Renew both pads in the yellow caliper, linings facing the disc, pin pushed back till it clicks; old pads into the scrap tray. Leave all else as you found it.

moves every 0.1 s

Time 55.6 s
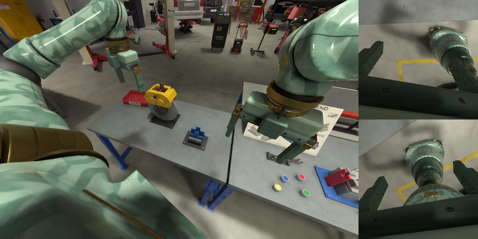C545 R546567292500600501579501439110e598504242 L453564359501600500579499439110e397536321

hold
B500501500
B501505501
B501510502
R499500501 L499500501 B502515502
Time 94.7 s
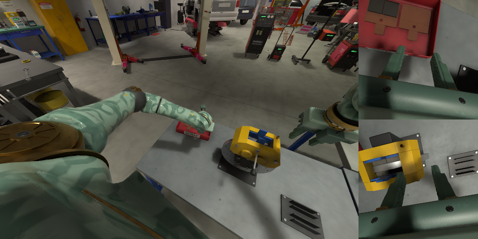C545 R603584308514596526587501451044e618526228 L537639371522580556593500464044e459567341

R531498454 L494470455498502502500e491486505
R531498453500500500540 L494471455497502502500e494488504
R529499452500500500540 L493471455497502501500e496489503
R526499451499500500540 L493471454497502501500
R520500452499500500528 L493471455498502502500
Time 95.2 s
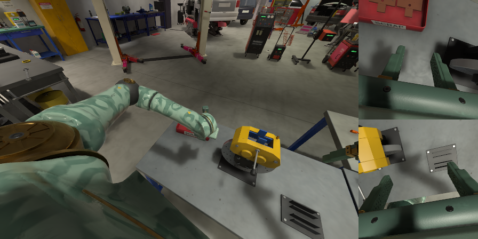C545 R618583283514596526587501451106e626528201 L534623347523583551592499460044e455561343

R513502456 L493472456498502502500
R508502467 L494471455497502502500
R503502478 L496471454497502502500
R500501490 L501473455497502502500
R500501497 L507475455497502502500
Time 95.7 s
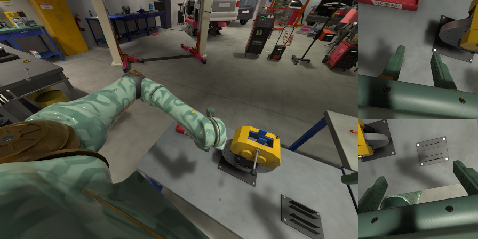C545 R621584271514596526587501451110e627531185 L533608324523585547590500456044e463554344

L517478456497502502500
L525481458497502502500
L534486462497502502500
R500499499 L540489466497502502500
L543492469497502501500
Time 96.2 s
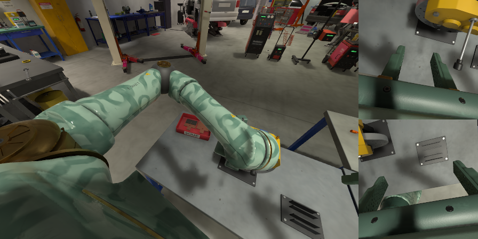C545 R621584271514596526587501451110e626531186 L549600304522588541588500453044e489544337

L544494472497503501500
L541500475e534506477
Re500496501 L535505478498502500500e528513478
L522510486
L509511494
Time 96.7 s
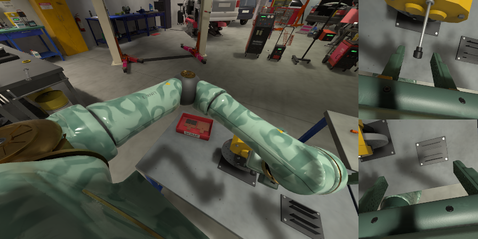C545 R621584271514596526587501451110e626530186 L566602293521590538587500451044e505547326

L501508499
hold
hold
hold
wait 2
R500500501
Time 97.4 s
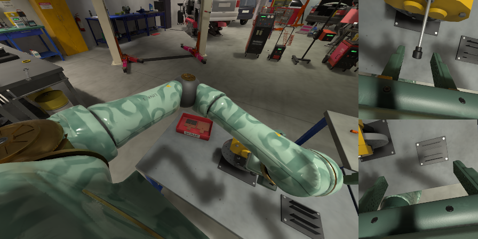C545 R621584271514596526587501451110e626530185 L566603293522590538587499451044e505549325

hold
hold
hold
L501504501499500500492
L502509501498501501500
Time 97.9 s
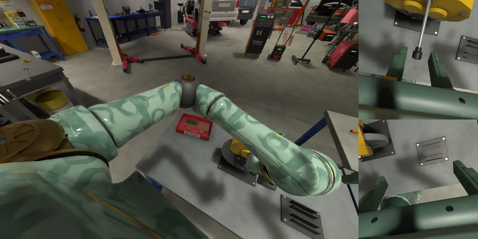C545 R621584271514596526587501451110e626530186 L566604294522590537587499451036e505549325

L502514501
L501516501
L500515500499500500500
L500511500
hold
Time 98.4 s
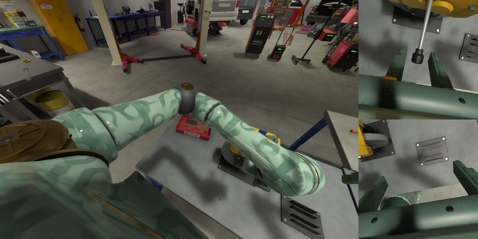C545 R621584271514596526587501451110e626530186 L567612294521591535587499450036e504555325

L500501500
hold
L499500499500500500464
hold
hold
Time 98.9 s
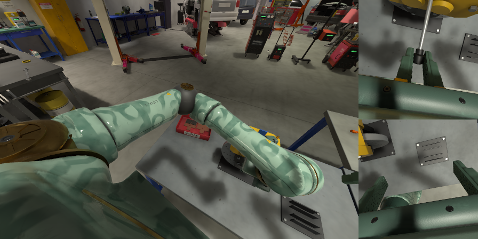C545 R621584271514596526587501451110e626530186 L567612294521591535587499450016e504555325

hold
L499499499499500500500
L499497499498500501500
L501495501497500502500
L503495505496500503500
L505496509497500502500
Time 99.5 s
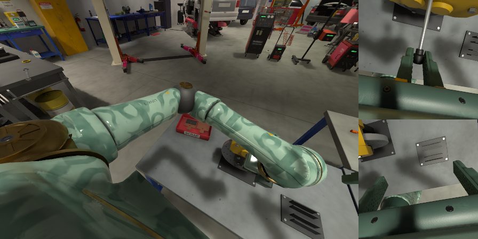C545 R621584271514596526587501451110e626530186 L568610295518593530586499450016e504555326

L507498512
L508499515
L509499515
L510499518
L512500521e498506500
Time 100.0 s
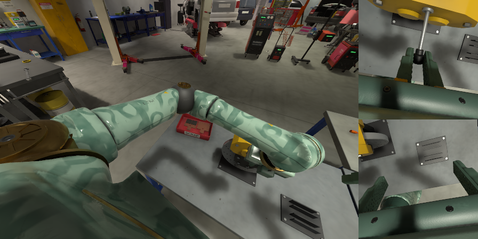C545 R621584271514596526587501451110e627530187 L571610301517594528586499450017e503556327

L514500525
L517500530
L517501530
L516501527
L514501524
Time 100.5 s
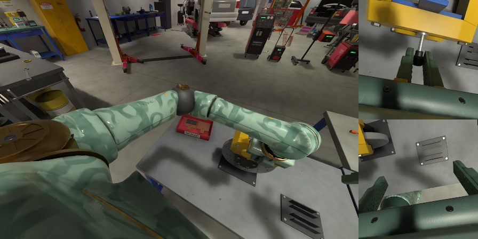C545 R621584271514596526587501451110e627530187 L576610308517595528587499450017e503557327

L513501522
L512501520
hold
hold
hold
hold
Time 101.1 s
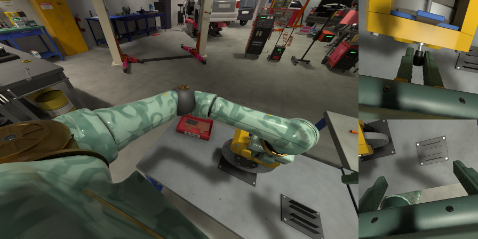C545 R621584271514596526587501451110e627530187 L577610311517595528587499450016e503557327

L509500513
L510500515
L511500516
L511501516
hold
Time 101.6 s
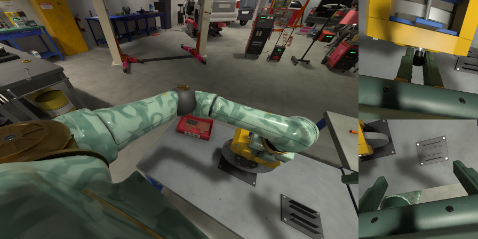C545 R621584271514596526587501451110e627530187 L578610312517595528587500450017e504557327

L509501513
hold
hold
L506501509502500498500
L504500506501500499500
L502500503500500500500
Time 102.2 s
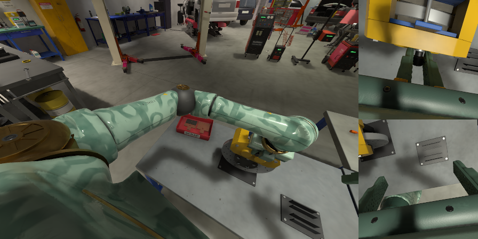C545 R621584271514596526587501451110e627530186 L577610312516595528587500450016e503557326

L501500501500501500527
L501500500
hold
hold
L499499499
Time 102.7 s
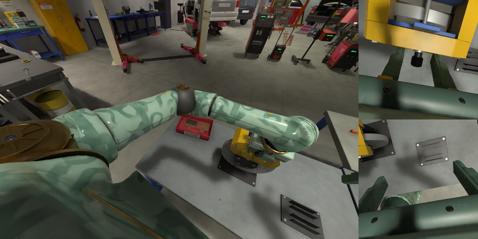C545 R621584271514596526587501451110e626530186 L577610312517595528586500449043e502557326

L498495498
L498489497500500500540
L496478494500500500540
L493468490500500500540
L490462484500500500526
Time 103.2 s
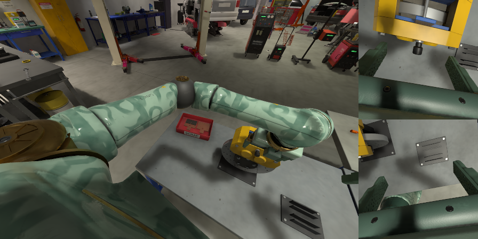C545 R621585271514596526587501451110e626530186 L575600308517595528586499449109e502551327

L487461480
L486463479
L488468481500499501500e503473498
L491477486
L494486491
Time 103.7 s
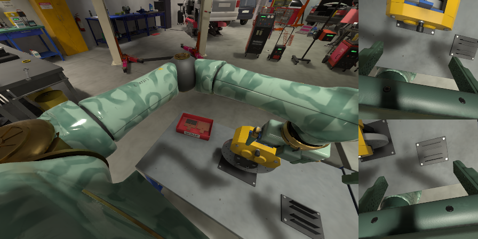C545 R621584271514596526587501451110e626530186 L570583299517595528587499450110e503537328

L497493496
hold
hold
hold
hold
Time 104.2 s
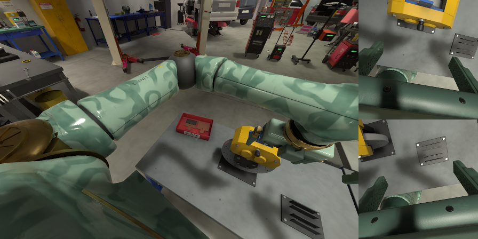C545 R621584271514596526587501451110e626530186 L569582299517595528586499450110e503535327

hold
hold
hold
hold
hold
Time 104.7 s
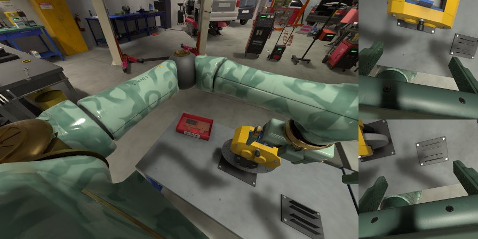C545 R621584271514596526587501451110e626530186 L569582299517595527586499450110e503535327

done
